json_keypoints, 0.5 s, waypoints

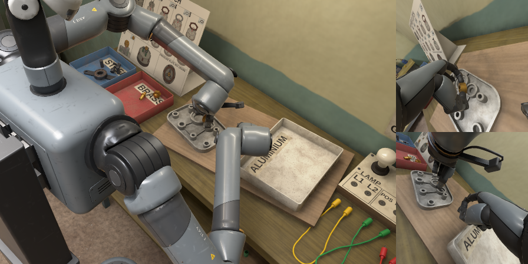R 465 -197 76, 3 18 -98, 88 47 12, 0, tips 36 77 95, 30 110 120, 6 40 65, -13 37 59. L 506 -36 61, 3 3 -100, -63 -78 -5, 12, tips 17 -27 108, 26 -64 110, 6 -45 63, -14 -42 56. Camera -230 -613 969, 54 44 -72, 65 -76 2
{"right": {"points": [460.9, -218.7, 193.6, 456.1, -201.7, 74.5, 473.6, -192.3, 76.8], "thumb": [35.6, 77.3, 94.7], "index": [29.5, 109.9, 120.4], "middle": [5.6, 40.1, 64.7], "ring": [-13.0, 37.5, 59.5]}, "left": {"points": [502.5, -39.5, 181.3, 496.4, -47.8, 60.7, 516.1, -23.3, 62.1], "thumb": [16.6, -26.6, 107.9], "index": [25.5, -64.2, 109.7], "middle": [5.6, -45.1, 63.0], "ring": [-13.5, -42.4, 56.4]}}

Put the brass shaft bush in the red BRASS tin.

{"right": {"points": [460.9, -218.3, 193.0, 456.0, -201.5, 73.9, 473.8, -191.9, 76.2], "thumb": [35.6, 77.2, 94.8], "index": [29.2, 109.8, 120.5], "middle": [5.6, 40.2, 64.7], "ring": [-12.8, 37.5, 59.4]}, "left": {"points": [501.9, -34.6, 212.0, 499.2, -38.4, 91.6, 511.8, -22.8, 92.5], "thumb": [18.7, -35.6, 103.9], "index": [24.5, -53.2, 103.7], "middle": [5.6, -45.1, 62.9], "ring": [-13.5, -43.4, 56.4]}}
